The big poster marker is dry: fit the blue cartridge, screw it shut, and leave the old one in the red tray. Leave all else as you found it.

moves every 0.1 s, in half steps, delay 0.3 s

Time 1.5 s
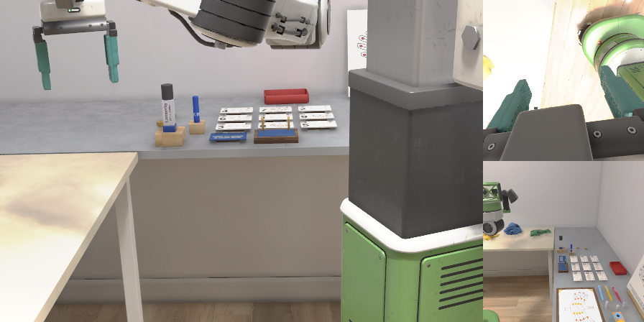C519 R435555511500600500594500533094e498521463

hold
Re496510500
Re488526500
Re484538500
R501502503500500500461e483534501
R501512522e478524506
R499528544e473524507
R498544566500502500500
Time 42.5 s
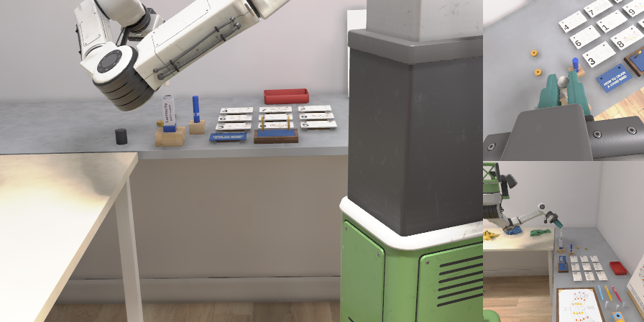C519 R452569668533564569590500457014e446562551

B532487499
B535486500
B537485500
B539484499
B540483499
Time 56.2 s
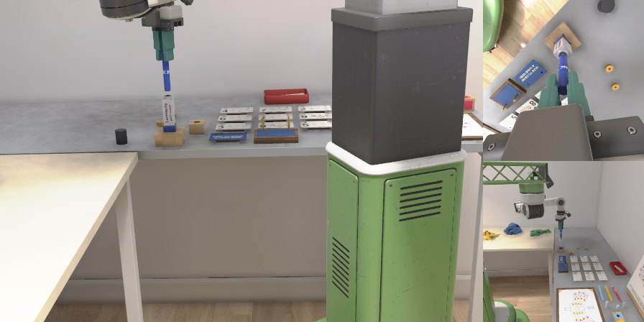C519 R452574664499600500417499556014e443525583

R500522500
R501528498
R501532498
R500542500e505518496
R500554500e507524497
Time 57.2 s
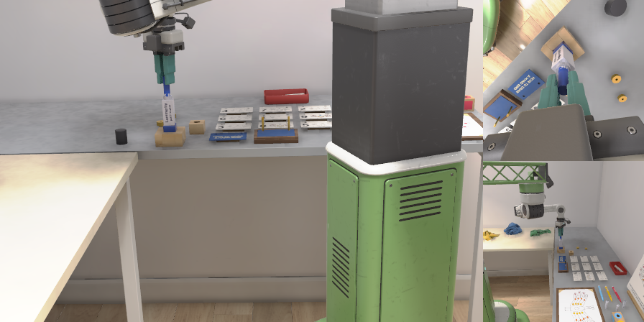C519 R451590664499600500417500556014e445533582

hold
hold
hold
hold
hold
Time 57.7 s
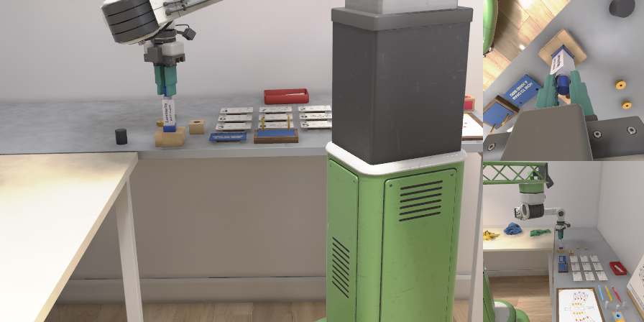C519 R451596664499600500417500556024e446537582

hold
hold
hold
hold
hold
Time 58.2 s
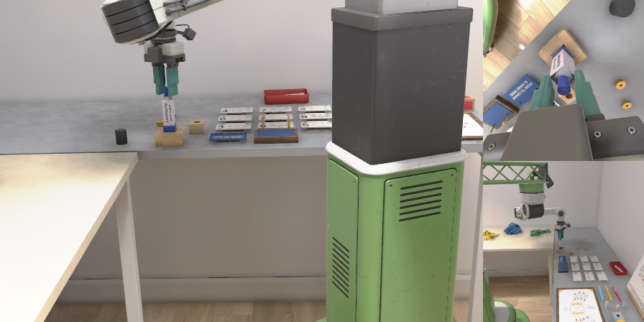C519 R451596664499600500417500556029e447537582

R500476500
R497450501
R480434502500498500500
R459436503500498500522e488458504
R431464506500496500500e490468506
R412498508500494500500e493488512
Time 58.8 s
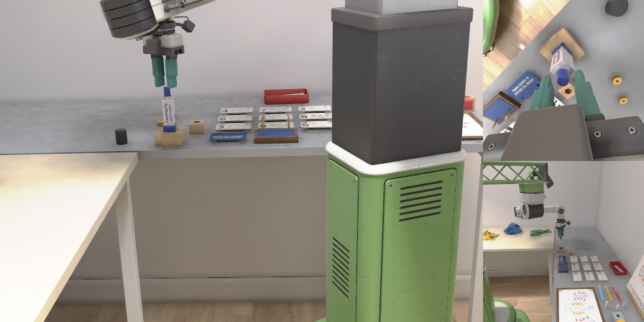C519 R451589664499600500417500556029e446535582

R403524510500494500500e495506516
R406536509500494500500e495510520
R420558508500494500500e497522521
R439576505500494500500e501534517
R464588502e506542513
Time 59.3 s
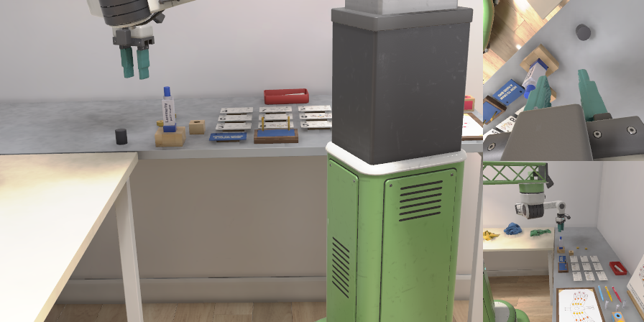C519 R430586666500600500415500552044e443529584

R483590501501496503500e510546511
R496576502e510540506
R500554500e508526502
R501526498e503512502
R500508500
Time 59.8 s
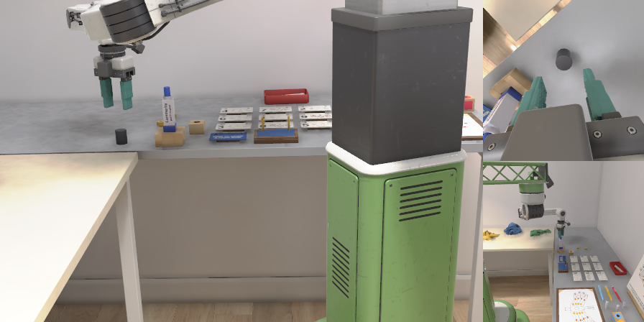C519 R419606667500600500412500548051e444538589

hold
hold
hold
R500518500500498500492
R500540500
R502552501
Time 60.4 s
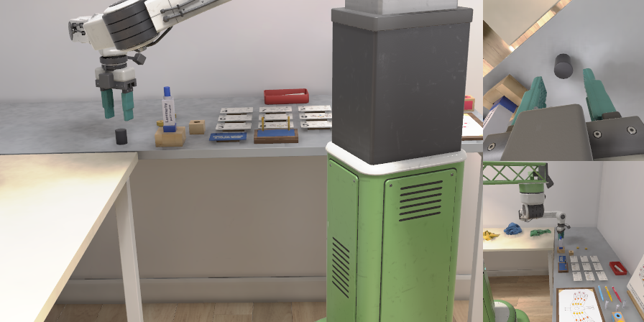C519 R419612667499600500412500548051e445542590

R500552500
R500546500
R500538500
R500522500
hold
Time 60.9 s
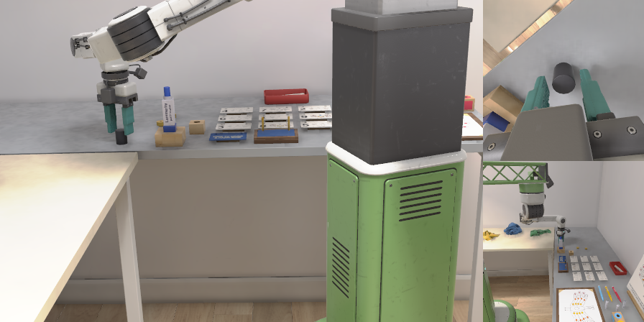C519 R419623667500600500412500547043e447547591

hold
R500498500500500500460
R500498500500500500460
R500498500500500500460
R500500500500500500461
hold
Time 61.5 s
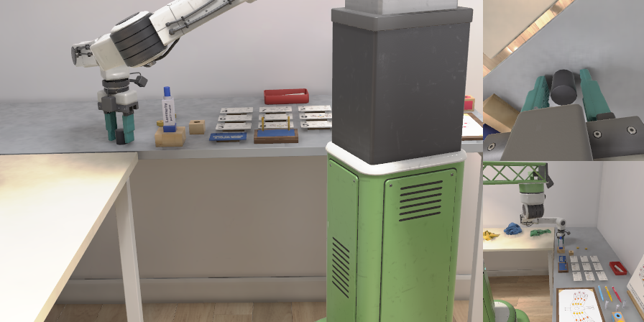C519 R419626667499600500412500548043e448550592

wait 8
R502502501
Re497494501
hold
hold
R500476500
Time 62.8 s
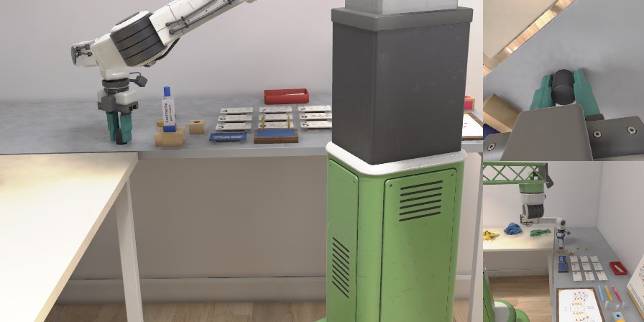C519 R419626667499600500412500548029e448550592

R500446500500498500500
R500414500500494500500
R500396500500494500500e484448488
R500386500500494500500e481436489
R505386499500492500500
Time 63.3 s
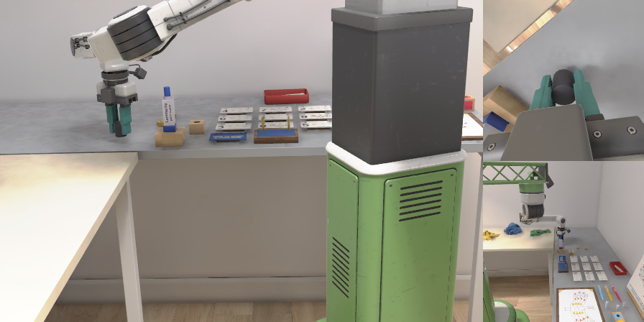C519 R419619667499600500412499547029e447547591

R523392497499490497500
R543402495499488497500
R572432492500484500500e502472478
R597464490500482500500e506490478
R608486490500482500500e509506482
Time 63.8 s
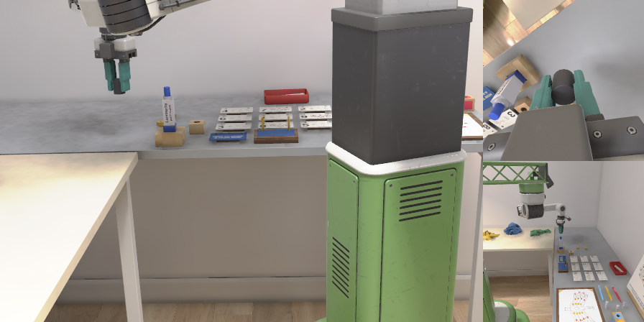C519 R422590667500600500408500540029e443533588

R606500491498482499500e508518491
R582516491499486497500e509522493
R552524494501492498500
R524518498
hold
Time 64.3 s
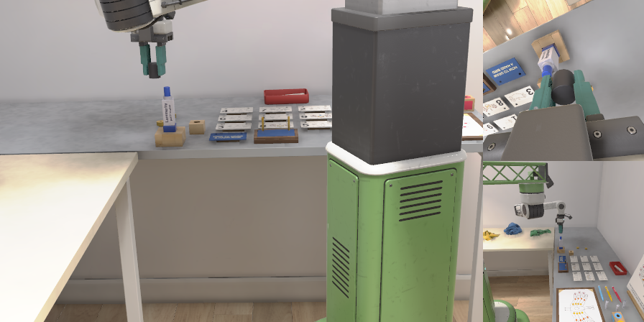C519 R447583665499600500403499525029e444531583

hold
R500500500
hold
R501508498
R503524499
R503534499
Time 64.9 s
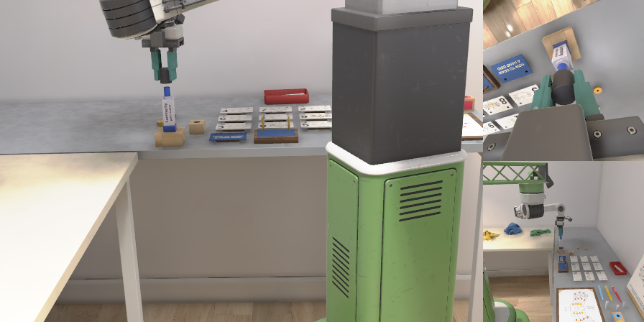C519 R451586664500600500403500523029e446534582

R500534500
R500530500
R500524500
R500516500500524500500e498494499
R500506500500568500500e492474502
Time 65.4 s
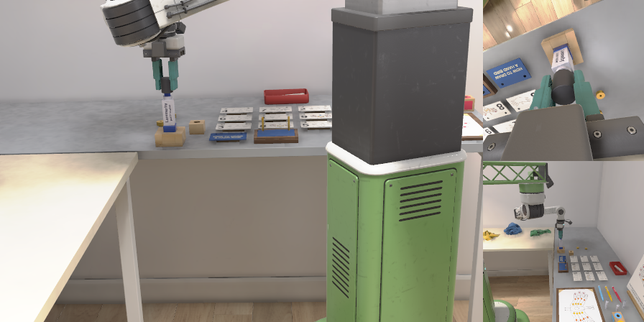C519 R451593664500600500403500523029e447538582

R500506500500602500500
R500506500500614500500
R500506500500614500500e490466501
R500506500500614500500
R501506498500616500500
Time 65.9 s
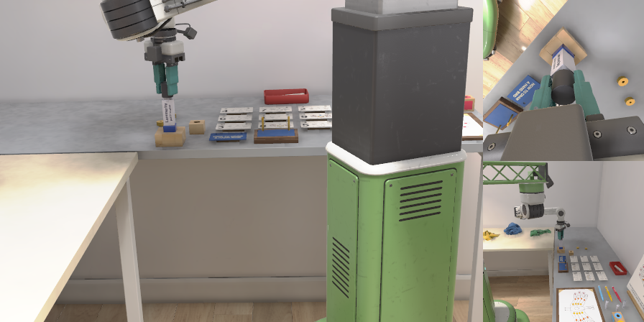C519 R451595664500600500427500568029e446535582

R501506498500616500500e493472503
R501506498500616500500
R500506500500616500500
R500506500500616500500e494474506
R501506498500616500500
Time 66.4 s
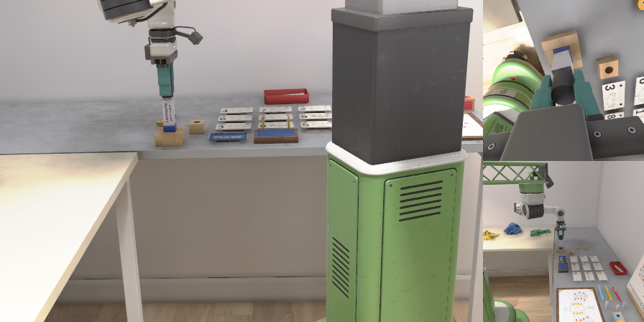C519 R451595664500600501521499598029e444527582

R501506498500614500500
R501506498500614500500e496478511
R500506500499616502500
R500506500500616500500
R501506498500616500500
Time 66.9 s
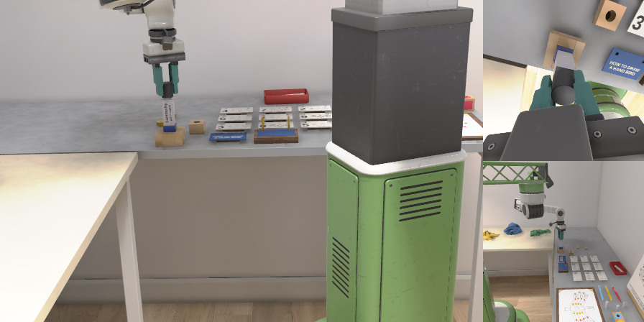C519 R451596664500600501595500532029e443521583

R501504498500616500500e497480510
R500504500500614500500
R498504499500614500500
R500504500500616500500
R500504500500616500500e501516498
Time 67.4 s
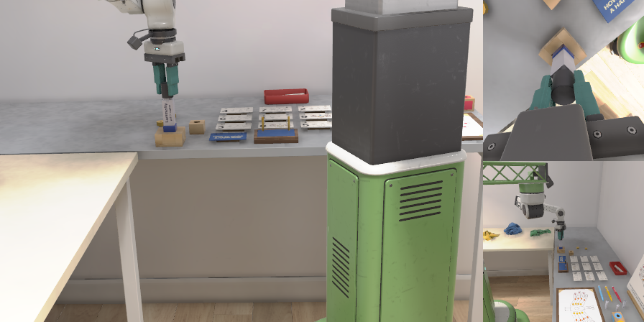C519 R452596664501600500575500434029e441515585

R500504500500616500500
R500504500500616500500
R500504500500616500500e497486505
R500504500500614500500e498496499
R500504500500614500500
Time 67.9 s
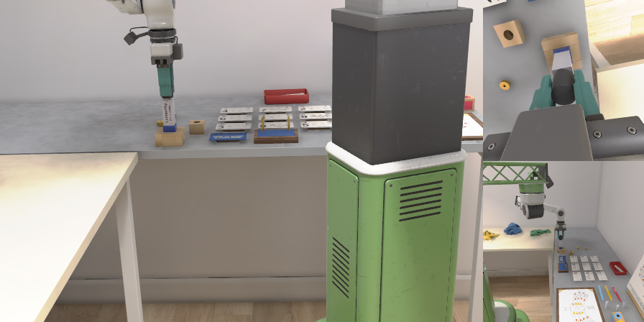C519 R452596664501600500481500402029e441515585

R500504500500616500500
R500504500500592500510e500506496
R500504500500546500508
R500504500500514500500
hold
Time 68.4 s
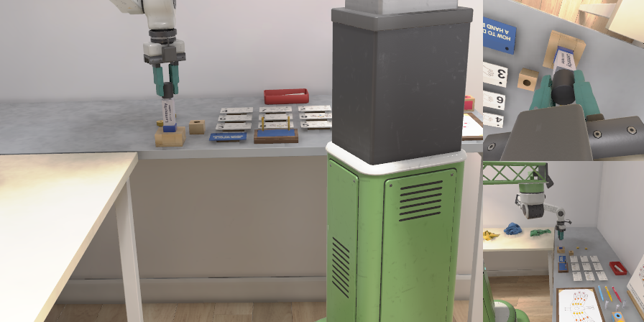C519 R452596664500600499407500465029e441513586

hold
hold
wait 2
R500500500500454500500
R500500500500408500500
R500500500500388500500e503520495
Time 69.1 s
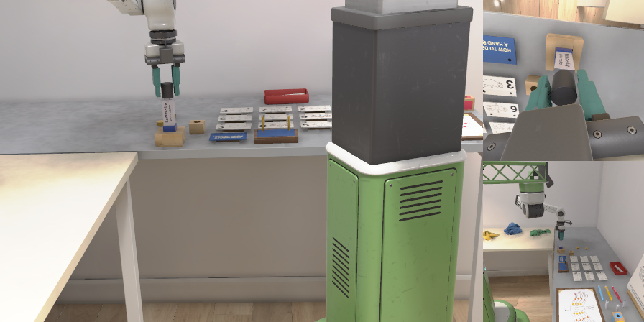C519 R452596664500600499403500476037e441514586

R500500500500386500500
R500498500500386500500
R500498500500386500500e504518493
R500500500500386500500
R500500500500386500500
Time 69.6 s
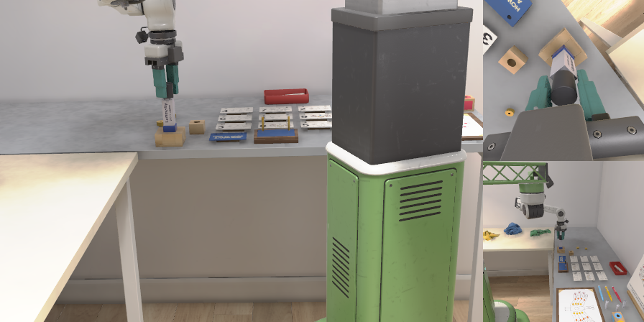C519 R452596664501600500453500412037e442518585

R500500500500386500500
R500500500498386499500e504522498
R500500500498386499500
R502500501500386500500
R501500498499386502500
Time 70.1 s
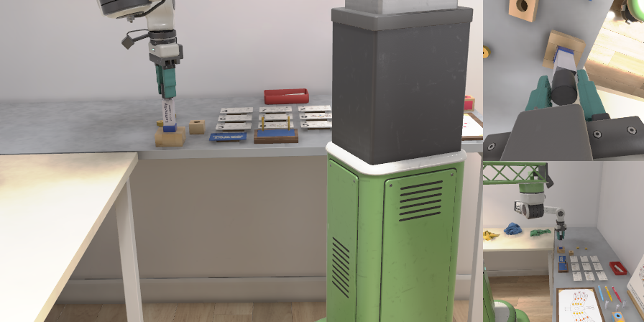C519 R451596664501600501552500415037e443525583

R500500500499388502500e507526497
R500500500500388500500
R500498500500386500500
R500498500500386500500e510532499
R500500500500386500500
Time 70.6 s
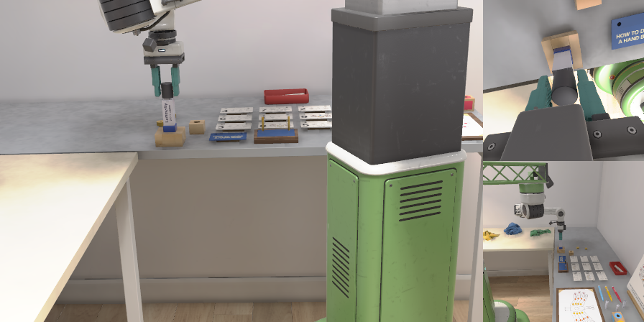C519 R451597664500600500600500501037e445532582

R500500500500386500500
R502500501500386500500e511536504
R500500500500386500500
R500500500500386500500
R500500500500386500500e511530504
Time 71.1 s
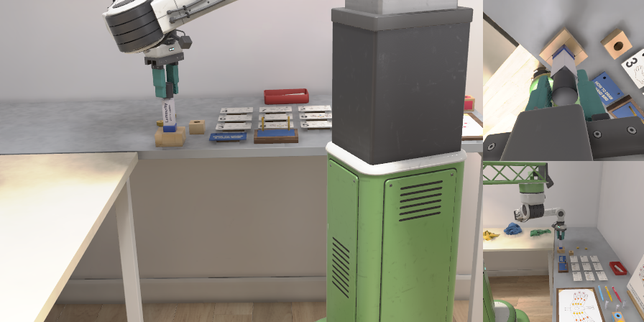C519 R451596664500600501549500587037e448541581

R502500501500388500500e502506501
R501500498500388500500e501502498
R501500498500386500500e500498500
R500500500500386500500e503510502
R500498500500394500500
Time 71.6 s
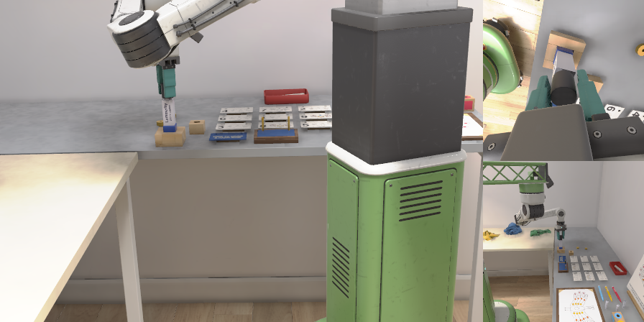C519 R451596664499600500450500587037e451549582

R500500500500432500500
R500498500500474500500
hold
R500500500500500500463
hold
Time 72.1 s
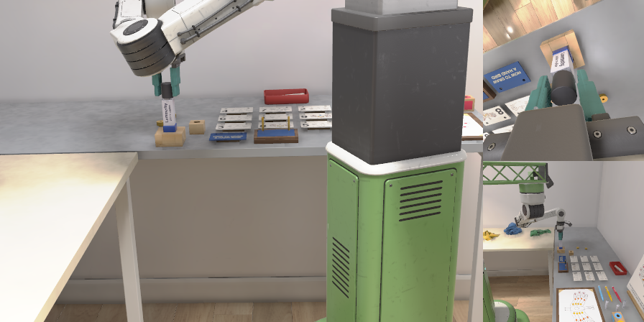C519 R451596664500600500403500523037e453553583

hold
hold
hold
hold
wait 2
R502498501500508500500
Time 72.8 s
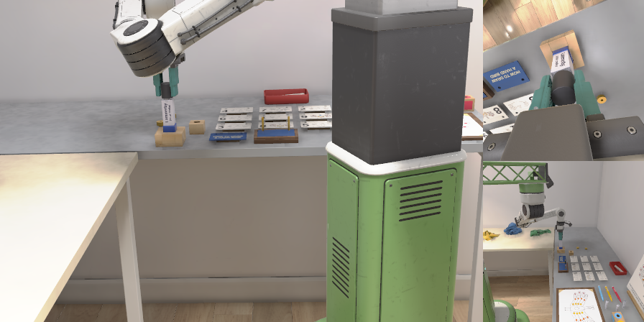C519 R451597664500600500402500522029e453553583

R502498501500546500500e490478497
R500500500500588500500
R501500498500610500500e482456494
R501500498500614500500
R500498500500614500500e483456497
R500498500498612499500
